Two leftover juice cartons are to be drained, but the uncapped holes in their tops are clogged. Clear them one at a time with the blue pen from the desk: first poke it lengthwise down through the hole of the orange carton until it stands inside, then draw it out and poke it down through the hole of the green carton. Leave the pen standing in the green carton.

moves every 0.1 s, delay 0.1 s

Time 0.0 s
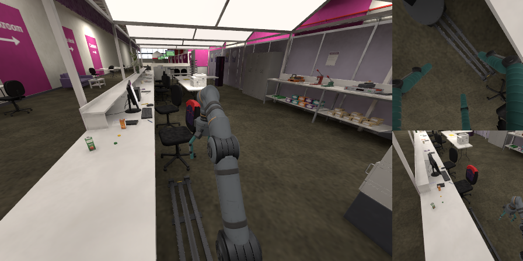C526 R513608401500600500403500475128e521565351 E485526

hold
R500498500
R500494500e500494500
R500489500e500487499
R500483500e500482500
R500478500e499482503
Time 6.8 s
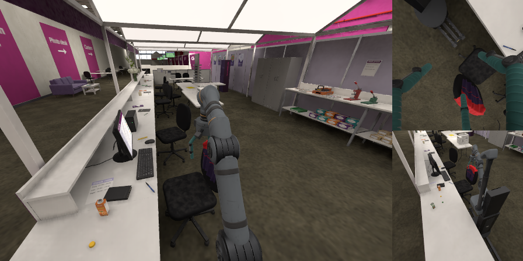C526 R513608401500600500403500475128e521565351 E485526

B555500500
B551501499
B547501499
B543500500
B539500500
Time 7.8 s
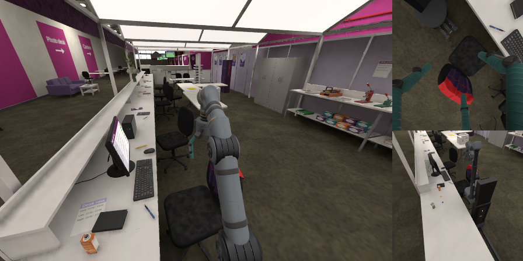C526 R513608401500600500403500475128e522565351 E485526

B514500500
B510500500
hold
hold
hold
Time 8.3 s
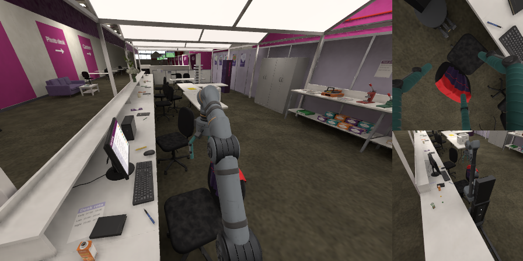C526 R513608401500600500403500475128e522565351 E485526

hold
hold
hold
hold
hold
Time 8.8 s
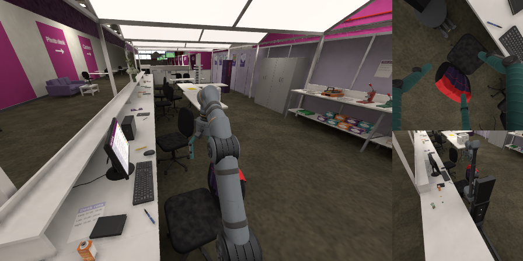C526 R513608401500600500403500475128e522565351 E485526

E509505
E531517
E563534
E596552
E623566
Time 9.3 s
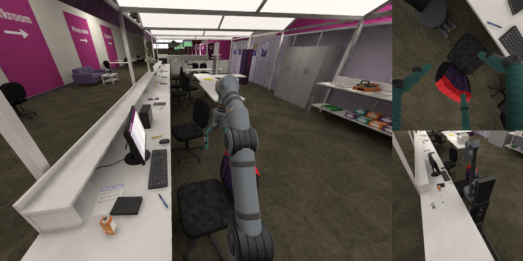C531 R540606397500600500400500490128e540563347 E494531

E639574
E642576
E632571
E609559
E576541
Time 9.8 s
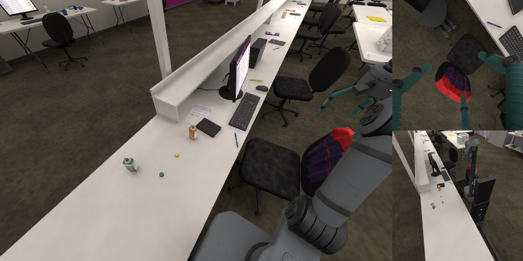C553 R640599333500600500419500558128e607556295 E535553

hold
hold
hold
hold
hold
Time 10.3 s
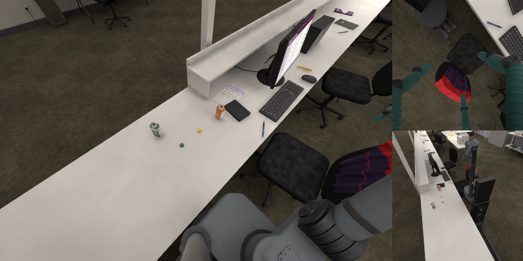C559 R657597305500600500432500573128e617554274 E547559

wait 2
R496506504500500500460
R492514509500500500460
R484527517500500500460
R477539525500500500460
R472547532500500500460
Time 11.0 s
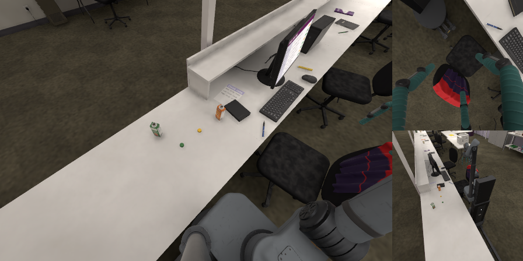C559 R652606310500600499432500573112e613551272 E547559

R469551535501500499460
R468553535501500499460
R467553535501500500460
R468553535501500500460
R468554536501500500460
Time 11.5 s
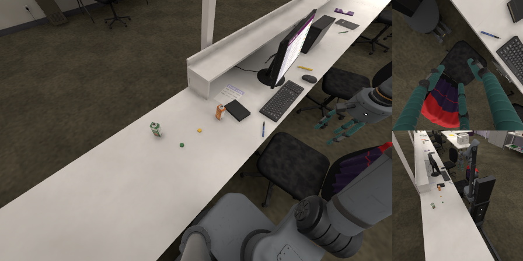C559 R636634328500600499432501574067e604550279 E547559

R468554536501500500465
R467554536
R468553535
R468554535
R471554533
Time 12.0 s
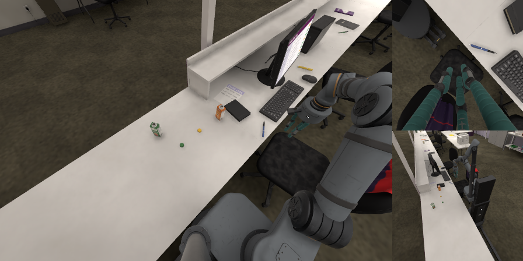C559 R619663347500600499433501574028e599560298 E547559

R475553529
R482549521
R489544513
R495532507
R499520503
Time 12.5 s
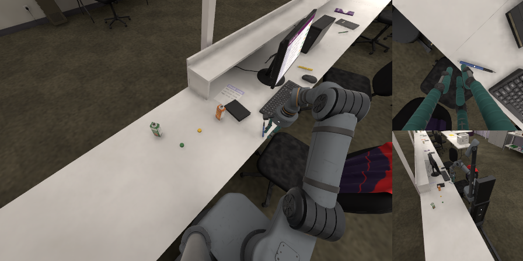C559 R609689358500600499433501574027e595577315 E547559

R500509501
hold
hold
hold
R497503501500501500500
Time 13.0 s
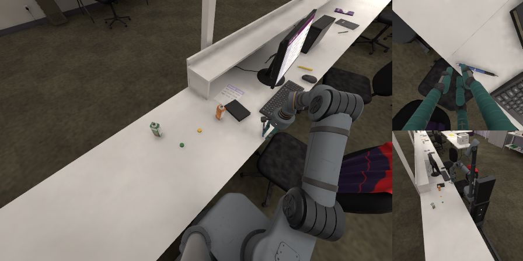C559 R609693359500600500432500574027e595580317 E547559

R493506502
R492511503
R494515502
R497514501
R499509501500500500473
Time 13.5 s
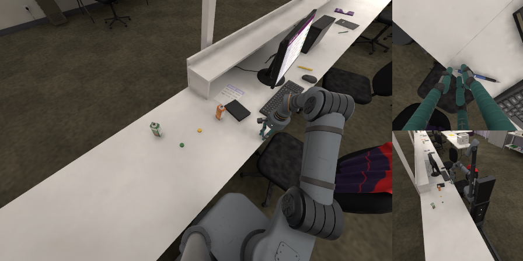C559 R606698360500600500433500574027e594583319 E547559

R500504500
R500501500
hold
hold
hold
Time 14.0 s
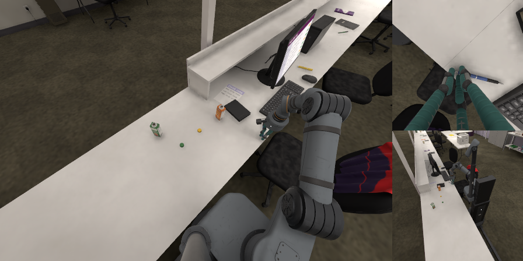C559 R606699360500600500433500574015e593584320 E547559

hold
hold
hold
hold
R500494500
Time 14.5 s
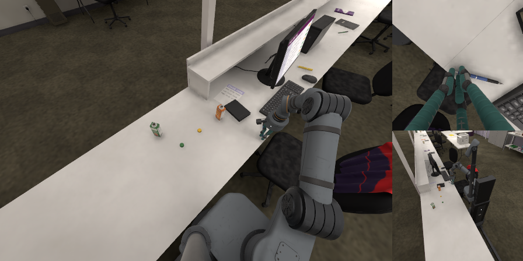C559 R606699360500600500433500574014e593584320 E547559

R499485500501501500500
R495470502503504502500
R489457505505510505500
R479448511509519511500
R469445517512528517500
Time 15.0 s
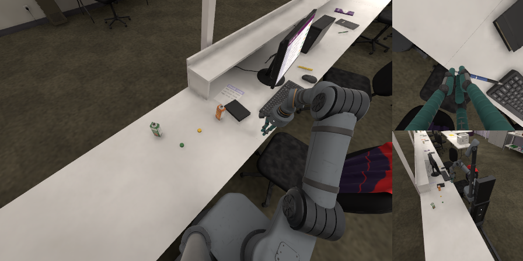C559 R602685362495600507442492581014e593575315 E547559

R462442521513534524500
R459441523513536529500
R458440525512536532500e506479467
R458441525510534535500e505484471
R458444524507532539500
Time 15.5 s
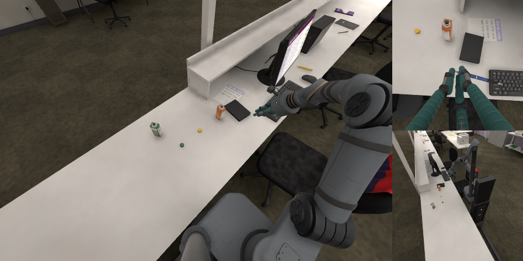C559 R582654373467585541512461591014e593558298 E547559

R457452524506529541500
R458466524504525543500
R459478524502523546500
R461488525500519547500
R462494524499516547500
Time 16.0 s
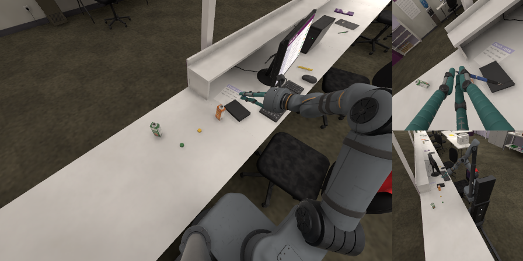C559 R559635386442544568574493567014e593558295 E547559

R465496522498511545500
R469497519498508541500
R478498513499504530500
R486499508499502519500
R493501504500500510500
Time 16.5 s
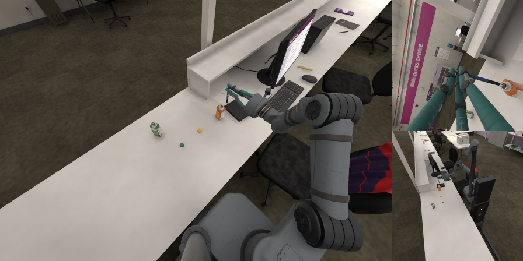C559 R543633395437504577570546555012e588576311 E547559

R497503501
R500503500
hold
hold
R500505501501500501500
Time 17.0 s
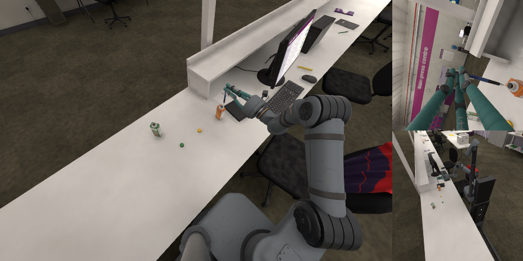C559 R542634396436500577567550555012e587580314 E547559

R499511502502500503500
R500521503502501504500
R500530502501501503500
R499536501501500501500
R500538500
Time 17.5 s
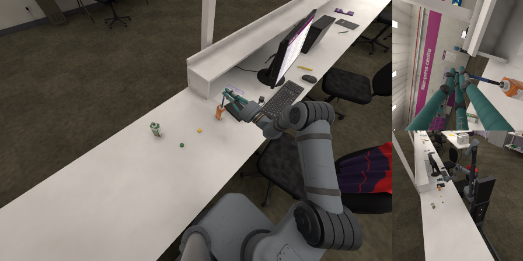C559 R542644396437495577564552556012e586591318 E547559

R501538501
R500534502
R499525502
R500515501
R501507500
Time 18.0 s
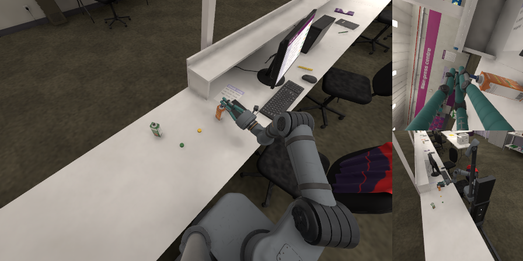C559 R541661397436494577564551557012e587608322 E547559

hold
hold
hold
R499501500
R499503500
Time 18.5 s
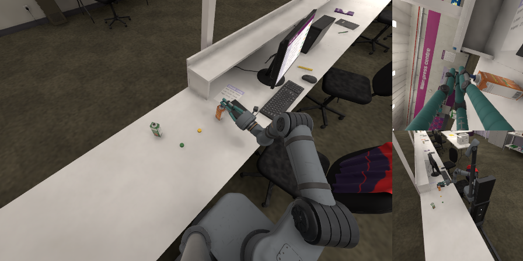C559 R542662397437495577565551557012e587610322 E547559

R499504501
R500505501
R500505500
R500505500
R500505500
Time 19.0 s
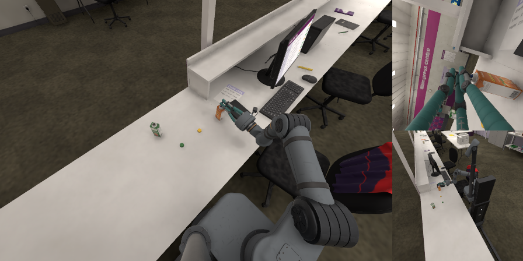C559 R541664397437495577565551557012e586612322 E547559

R500505500
R500505500
R500505500
R500505500
R500505500
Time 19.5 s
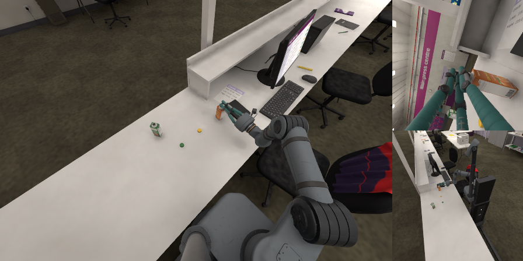C559 R541667397437495577565551557012e586614322 E547559

R500505500
R500504500
hold
R500503500
R500504500
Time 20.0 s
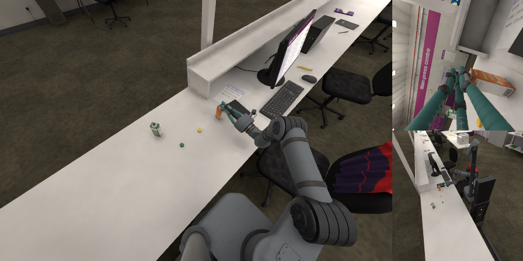C559 R541669398437494577564551557012e586617323 E547559

R500500500
hold
hold
hold
hold
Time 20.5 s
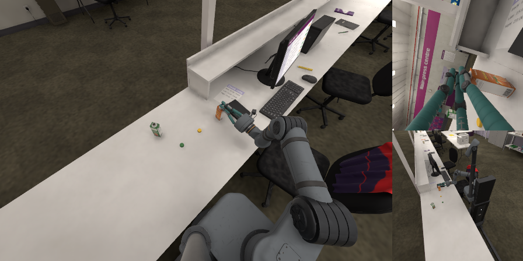C559 R541668397437495577565551557012e586616323 E547559

hold
R499493499
R500484498
R500469498
R500456499
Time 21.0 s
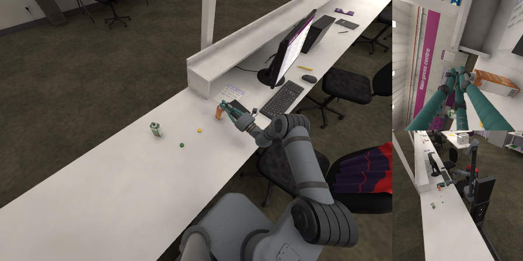C559 R542664397437495577565551556012e586613322 E547559

R499447500
R499443500
R497447499
R492457497501498501500
R478472493501495501500
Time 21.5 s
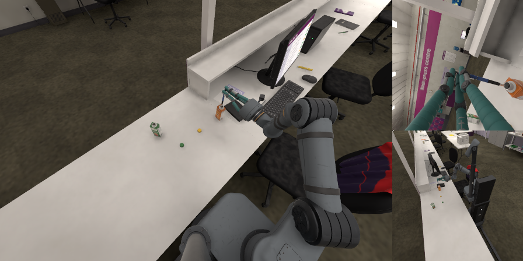C559 R541637396437495577565551556012e585587318 E547559

R462486489500493500500
R447495484500491499500
R437498480500489499500
R433500478500489499500
R432500477500488499500
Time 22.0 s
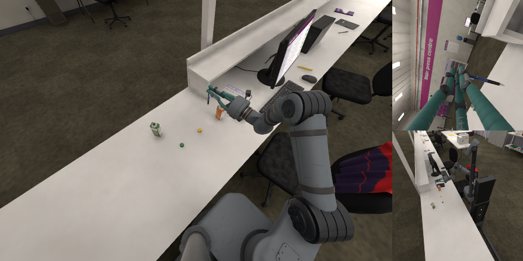C559 R515631388426496567556551566012e574579316 E547559

R433500477500488499500e464500499
R434500478500488499500
R434500477499489499500
R433501477499489499500
R432502477500488499500
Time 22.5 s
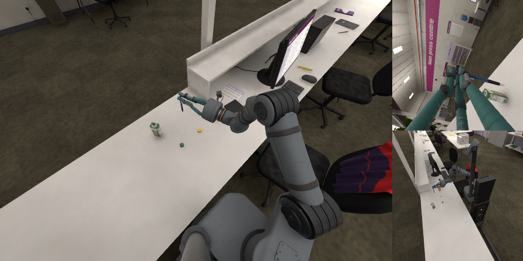C559 R479631376413498549541550576012e554579317 E547559

R434503478500488499500
R438505479499489499500
R445506481499491499500
R460506486500494499500
R476504492500496499500
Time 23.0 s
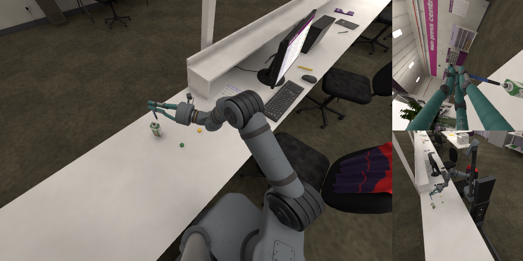C559 R446633365405499530526550582012e533582317 E547559

R491504497
R499504499
R501503500
hold
hold
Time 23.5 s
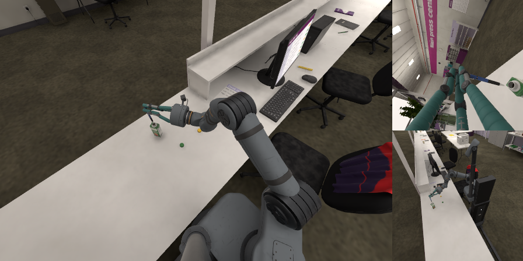C559 R442635364404500528524550583012e528584318 E547559

hold
R501504502500500502500
R502510504500500504500
R503520504500500504500
R503528503500501503500
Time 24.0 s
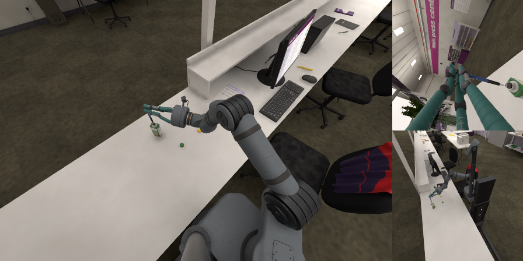C559 R442638365404497528523551583012e528587319 E547559

R501534502
R500537501
R499536501500500500500
R499532501
R499523501
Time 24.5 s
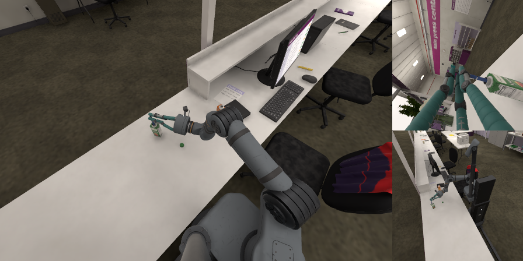C559 R443656366404494528521552583012e526605323 E547559

R499514501
R499507500
hold
hold
hold
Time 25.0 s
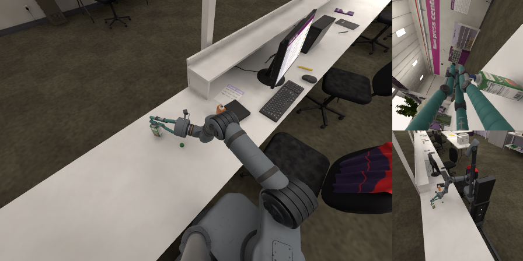C559 R442662366404495529522551583012e525612324 E547559

R500501500
R500503500
R500505500
R500505500
R500505500
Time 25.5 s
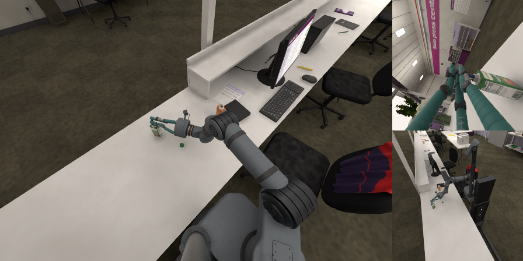C559 R442663366404495528522552583012e525613324 E547559

R500505500
R500505500
R500505500
R500505500
R500505500
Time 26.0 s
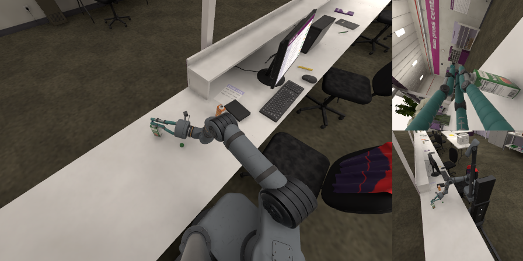C559 R442666366404495528522552583012e525616324 E547559

R500505500
R500505500
R500504500
R500503500
R500503500
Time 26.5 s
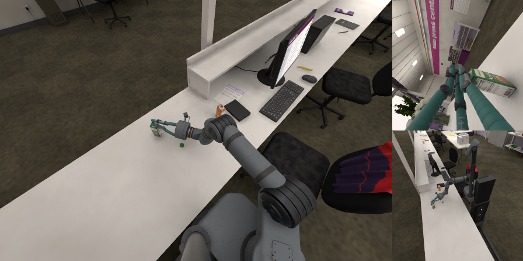C559 R442668366404495528522552583012e525618324 E547559

hold
R499503500
R499504500
R500500500
hold
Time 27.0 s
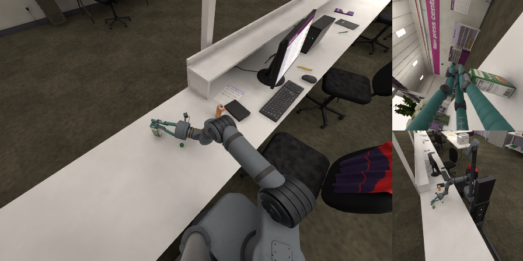C559 R442669366404494529522551583012e524619324 E547559

hold
hold
hold
hold
R500500500500500500516
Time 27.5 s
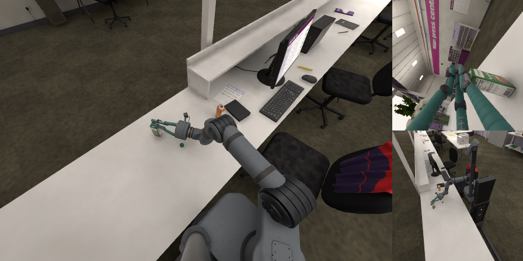C559 R442668366404495529522552583012e525618324 E547559

hold
hold
hold
hold
hold
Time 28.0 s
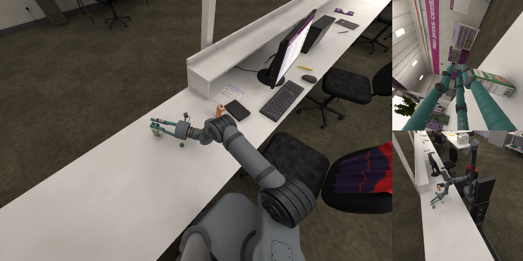C559 R442668366404495529522552583028e525618324 E547559

R500497500
R500489500
R500476500500500500517
R500459500
R500446500500500500540
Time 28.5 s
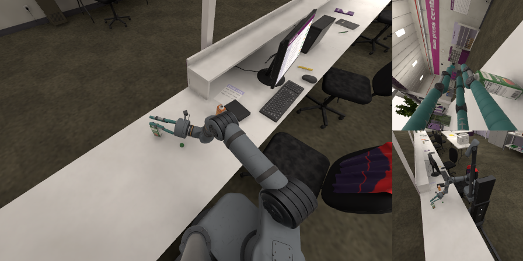C559 R442661366404495529522552583031e525613324 E547559

R500440500500500500540
R499446499501499500535
R499462500
R500478501
R500490501
